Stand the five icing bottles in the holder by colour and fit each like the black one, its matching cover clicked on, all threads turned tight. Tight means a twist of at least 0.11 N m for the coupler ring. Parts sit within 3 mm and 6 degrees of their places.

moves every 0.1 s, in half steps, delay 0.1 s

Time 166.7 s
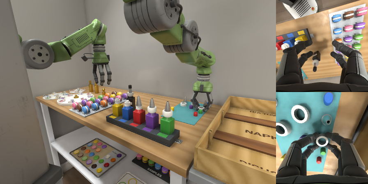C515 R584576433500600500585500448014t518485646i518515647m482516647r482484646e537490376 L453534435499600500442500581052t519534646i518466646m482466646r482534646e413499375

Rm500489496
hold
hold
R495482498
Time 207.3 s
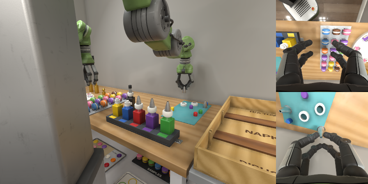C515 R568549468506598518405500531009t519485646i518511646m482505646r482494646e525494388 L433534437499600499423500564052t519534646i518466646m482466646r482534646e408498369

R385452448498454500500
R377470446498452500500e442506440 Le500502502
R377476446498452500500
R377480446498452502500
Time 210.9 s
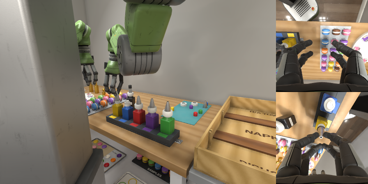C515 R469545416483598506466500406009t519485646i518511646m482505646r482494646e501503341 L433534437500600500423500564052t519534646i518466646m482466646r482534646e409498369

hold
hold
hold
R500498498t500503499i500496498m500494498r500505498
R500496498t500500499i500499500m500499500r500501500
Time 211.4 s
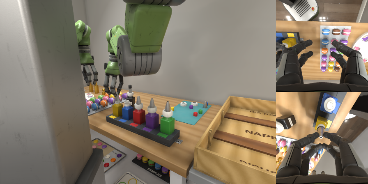C515 R469545416483598506466500406009t519485646i518511646m482505646r482494646e501503341 L433534437500600500423500564052t519534646i518466646m482466646r482534646e409498369

Rt500499500i500501500m500501500r500499500
Rt500498500i500502500m500502500r500498500
R500496498t500498500m500502499r500498499
R500494498t500497500i500503500m500503500r500497500
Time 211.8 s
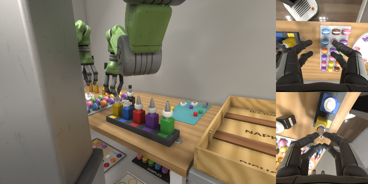C515 R469545416483598506466500406013t519483646i518513646m482507647r482492647e501503341 L433534437500600500423500564052t519534646i518466646m482466646r482534646e409498369

R500484498t500492500i500509500m500513500r500487500
R502476498t500487500i500514500m500519500r500481500
R507466503m500517500
R520464511500498498500t500495500i500508500
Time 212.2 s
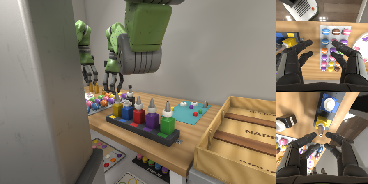C515 R470541417483598506466500406033t519473646i518522646m482520647r482479646e501501342 L433534437500600500423500564052t519534646i518466646m482466646r482534646e409498369

R551468531499494496500t500501500
R582476548499492496500
R604486559499492494500e500482553
R614498562499490494500
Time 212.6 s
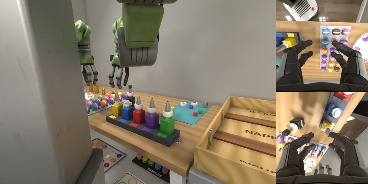C515 R482535424485599505470500405039t519472646i518528647m482527647r482472646e500497350 L433534437500600500423500564052t519534646i518466646m482466646r482534646e409498369

R618508559499490494500
R620514557499490492500
R621518551501490492500
R624522546501490492500
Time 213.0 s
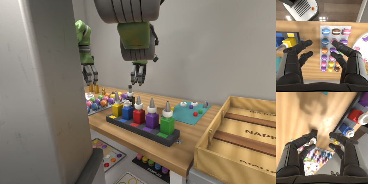C515 R506537437488599502477499403039t519472646i518528647m482528647r482472646e504494363 L433534437500600500423500564052t519534646i518466646m482466646r482534646e409498369

R624524542501490492500
R625524540501490492500
R627526536501490492500
R626530532501490492500
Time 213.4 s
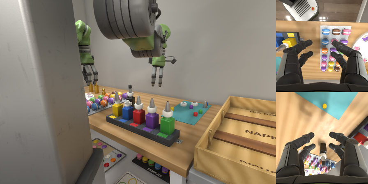C515 R532542445492600501484499401039t519472646i518528647m482528647r482472646e513492375 L433534437500600500423500564052t519534646i518466646m482466646r482534646e409498369

R625532528501490492500
R625534524501490492500
R626538520503490491500
R624544516503490491500
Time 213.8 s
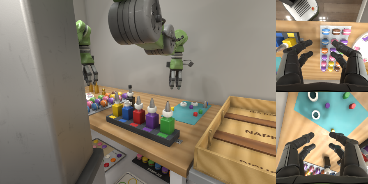C515 R558549451496600499492499400039t519472646i518528647m482528647r482472646e525490385 L433534437500600500423500564052t519534646i518466646m482466646r482534646e409498369

R613552511503492493500
R596556508503494493500
R563550505501496494500
R533540503
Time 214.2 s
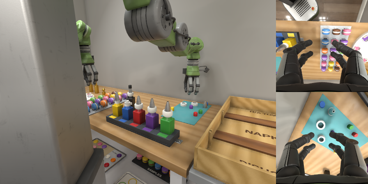C515 R581560453499600499497499400039t519472646i518528647m482528647r482472646e537488392 L433534437500600500423500564052t519534646i518466646m482466646r482534646e409498369

R510524500
R500512498
hold
hold
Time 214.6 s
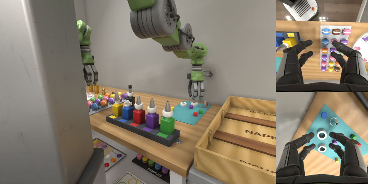C515 R583565454500600499497499400039t519472646i518528647m482528647r482472646e538489393 L433534437500600500423500564052t519534646i518466646m482466646r482534646e408498369

hold
R498498500502498500500
hold
R498502498t500504500i500495500m500495500r500504500
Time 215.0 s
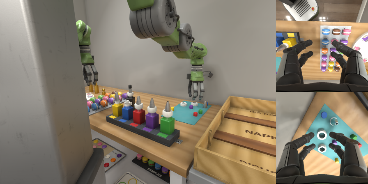C515 R583565454500600500498500400039t519472646i518528647m482528647r482472646e538489393 L433534437499600500423500564052t519534646i518466646m482466646r482534646e409498369

R496510499
R496522499i500495500m500495500r500504500
R496532499t500504500i500495500m500495500r500504500
R496536499i500495500m500495500r500504500
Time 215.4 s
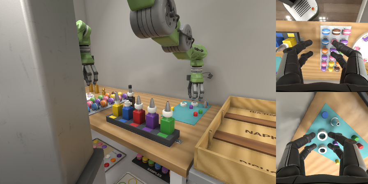C515 R583569454500600500498500400031t519476646i518523646m482523647r482476646e538490393 L433534437500600500423500564052t519534646i518466646m482466646r482534646e409498369

R496530499t500504500i500495500m500495500r500504500
R498522498t500504500i500495500m500495500r500504500
R497512496i500495500m500495500r500504500
R497506496t500504500i500495500m500495500r500504500
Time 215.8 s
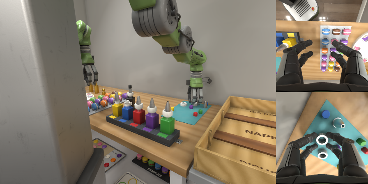C515 R583575454500600500498500400020t519481646i518517647m482517647r482481646e538491394 L433534437499600500423500564052t519534646i518466646m482466646r482534646e409498369

Rt500499500i500495500m500495500r500504500
Rt500499500i500498499m500498499r500501500
Rt500504499i500493497m500493497r500506498
Rt500509497i500489495m500488495r500511496
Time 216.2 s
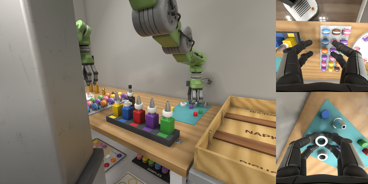C515 R583576454500600500498500400017t519481646i518514647m482515647r482482647e538491394 L433534437500600500423500564052t519534646i518466646m482466646r482534646e409498369

Rt500511496i500487494m500486494r500514494
Rt500509497i500487495
hold
Rr500512496
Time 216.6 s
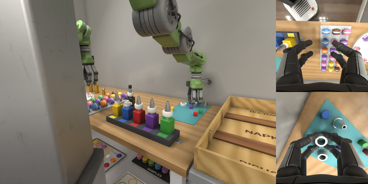C515 R583576454500600500498500400011t519485645i518512645m482511645r482485645e538491394 L433534437499600500423500564052t519534646i518466646m482466646r482534646e409498369

hold
hold
R495496497
R495494497
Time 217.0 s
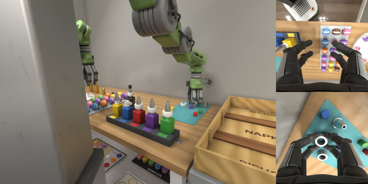C515 R583576454500600500498500400010t520485645i518512645m482510645r482485645e538491394 L433534437500600500423500564052t519534646i518466646m482466646r482534646e409498369

hold
hold
hold
R495478497500498500500 L496496499500512500500
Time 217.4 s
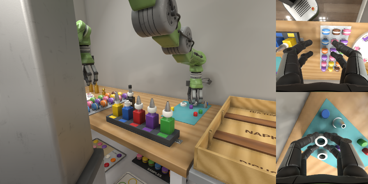C515 R583575454500600500498500400010t520485645i518512645m482510645r482485645e538491394 L433534437499600500423500564052t519534646i518466646m482466646r482534646e409498369

R489454496500496500500 L496494501502520498500
R468426489500484500500 L496496499502516498500
R440408479500470500500 L495502497
R409412471500456500500 L495502497500502500500
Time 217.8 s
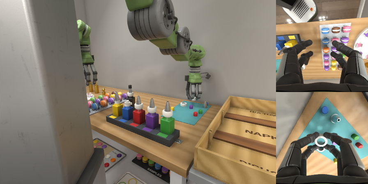C515 R577562452500600501509501400010t520485645i518512645m482510645r482485645e532492388 L433534438500600500430500572052t519534646i518466646m482466646r482534646e408498369

R386430467500444500500
R373450464498440500500
R369460465498438500500
R367464465496438503500
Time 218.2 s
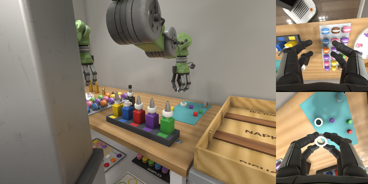C515 R553550445501600502548501412010t520485645i518512645m482510645r482485645e517494376 L432534437500600500430500572052t519534646i518466646m482466646r482534646e408498369

R367466465496438503500
R370466467498438502500
R367466465498438500500e454502452
R367466463498436500500e461516457 Le497484496
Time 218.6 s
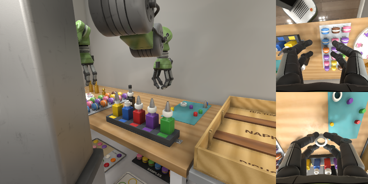C515 R526543439501600501580500440010t520485645i518512645m482510645r482485645e506493364 L433534438500600500430500572052t519534646i518466646m482466646r482534646e408498369

R367468461498436502500e468516462
R368466459498434502500e474504463
R370470455498430502500e479500467
R373470448498426500500e483496468
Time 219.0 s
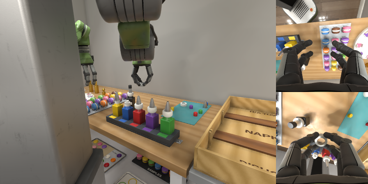C515 R500536431500600501599500483010t520485645i518512645m482510645r482485645e500495356 L432534437500600500430500572052t519534646i518466646m482466646r482534646e408496368

R376474444498422500500e487496470
R390486440498422502500
R410500439498428502500 L500498498
R442518452498448502500
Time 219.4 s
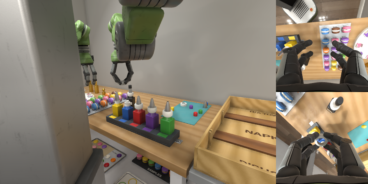C515 R477533419500600501594499535010t520485645i518512645m482510645r482485645e499494348 L432534438500600500430500572052t519534646i518466646m482466646r482534646e408496368

R470528472498470500500
R488524488498486500500
R497512496
R500504498
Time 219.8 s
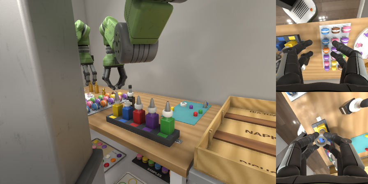C515 R473537415500600500588500548010t520485645i518512645m482510645r482485645e499496346 L432534438500600500430500572052t519534646i518466646m482466646r482534646e408496369

hold
hold
hold
hold
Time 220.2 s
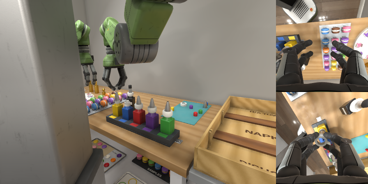C515 R473538415500600500588500548010t520485645i518512645m482510645r482485645e499496346 L432534437500600500430500572052t519534646i518466646m482466646r482534646e408496368

R502500500
hold
hold
hold
R502512498500494500500
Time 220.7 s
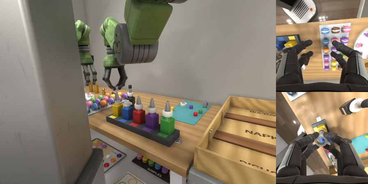C515 R474538416500600500588500548010t520485645i518512645m482510645r482485645e499496346 L432534438500600500430500572052t519534646i518466646m482466646r482534646e408496368

R504528499500488502500
R504542499500488502500
R502550500500492500500e503518493
R500546500e503514493
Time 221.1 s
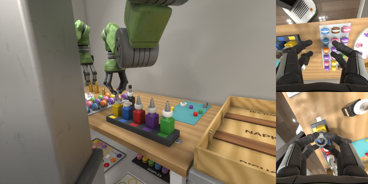C515 R474546416500600500584501554010t520485645i518512645m482510645r482485645e500500345 L432534438500600500430500572052t519534646i518466646m482466646r482534646e408496368

R500538498
R499522496
R500508498
hold
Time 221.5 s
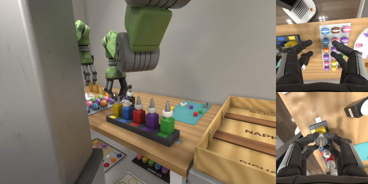C515 R474551416500600500584500555010t520486645i518512645m482510645r482485645e500501345 L432534438500600500430500572052t519534646i518466646m482466646r482534646e408496368

hold
hold
R500502498500524500500t499508496i501485493m501487494r501516493
R499502496500550500500t499515492i500476487m500478488r500525487
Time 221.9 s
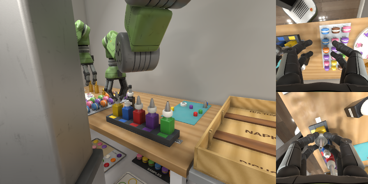C515 R474551416500600500587500550010t520486645i518512645m482510645r482485645e500502345 L432534438500600500430500572052t519534646i518466646m482466646r482534646e408496369

R499502496500584500500t499518491i500473485m500474486r500528485
R497502496500608500500t499518491i500471484m500473485r500529485
R498502498500622500500
R498502498500626500500t498517492
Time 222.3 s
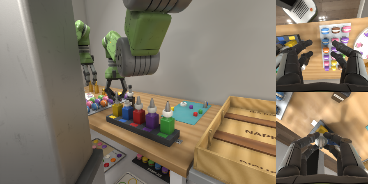C515 R474551416500600500599500483008t520487644i518511645m482510645r482485645e500505345 L433534437500600500430500572052t519534646i518466646m482466646r482534646e408496369

R498502498500626500500
R498502498500626500500
R498502500500624500500
R498502500500624500500
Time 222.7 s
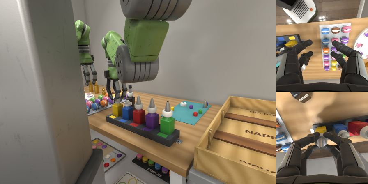C515 R474551415500600500550500413008t520487644i518511645m482510645r482486645e499509346 L432534437500600500430500572052t519534646i518466646m482466646r482534646e408496369

R498502500500626500500
R500502500500626500500e500508500
R500502500502626500500
R502502500502626500500
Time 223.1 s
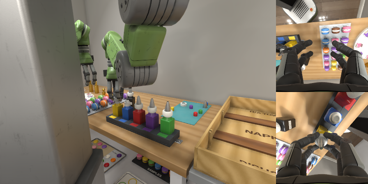C515 R474551415500600500464500407008t520487644i518511645m482510645r482486645e499512347 L432534437500600500430500572052t519534646i518466646m482466646r482534646e408495369

R502502500500624500500
R502502500500624500500
R502502500500626500500
R502502498500626500500
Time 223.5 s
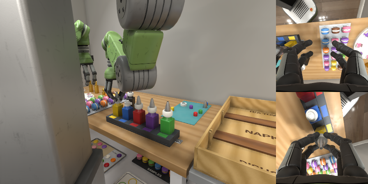C515 R473551416500600500405500468008t520487644i518511645m482510645r482486645e499516348 L432534438500600500430500572052t519534646i518466646m482466646r482534646e408495369

R502502498500626500500
R502502498500626500500
R502502498498626500500
R501502496498626500500
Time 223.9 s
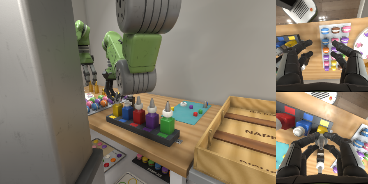C515 R474551416500600500415500552008t520487644i518511645m482510645r482486645e498517349 L432534438500600500430500572052t519534646i518466646m482466646r482534646e408495368

R501502496498626500500
R501502496500624500500
R501502496500624500500
R499502496498624500500
